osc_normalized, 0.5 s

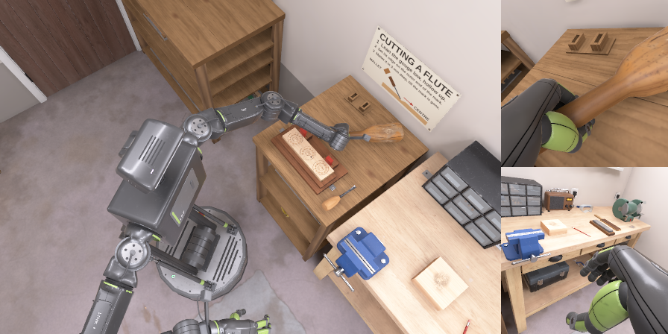R 426 -250 1147, 19 45 -87, 97 4 23, 56, tips 15 11 125, 21 82 125, 4 82 125, -12 82 122, -27 85 109. L 545 569 873, 24 9 -97, 28 -96 -2, 0, tips 16 -47 120, 21 -52 124, 5 -39 118, -11 -43 119, -28 -60 108. Base. Camera 456 -287 2278, -17 38 -91, 94 35 -2

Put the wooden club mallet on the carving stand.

[0.000, 0.000, 0.000, 0.000, 0.000, 0.000, -0.16, 0.000, 0.000, 0.000, 0.000, 0.000, 0.000, 0.000, 0.000, 0.000, 0.000, 0.000, 0.000, 0.000, 0.000, 0.000, -0.002, 0.000, -0.007, -0.007, 0.016, 0.011, 1.00, 0.000, 0.000, 0.000, 0.000, 0.000, 0.000, 0.000, 0.000, 0.000, 0.000, 0.013, 0.000, 0.000, 0.000, 0.000, 0.000, 0.000, 0.000]
